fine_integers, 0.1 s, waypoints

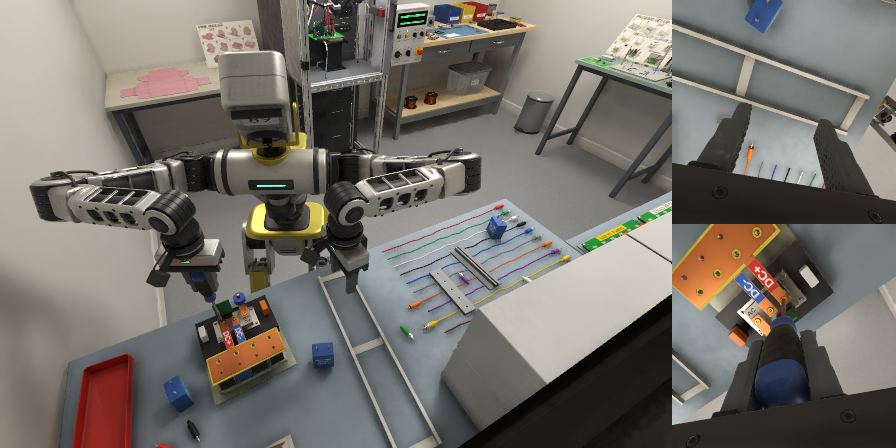R 382 -117 234, 0 0 -100, -1 -100 0, 29. L 371 179 239, 0 0 -100, -89 -46 0, 55. Base. Camera 797 152 807, -72 2 -69, 2 100 0
38172,-11691,23391,-31408,173,-7,2900,37068,17926,23895,26805,-16359,10,5472,0,0,0

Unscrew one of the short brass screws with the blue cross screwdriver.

38211,-11649,23266,-29901,-9690,36,39,37066,17920,23850,26689,-16377,77,5472,-10,-7,2
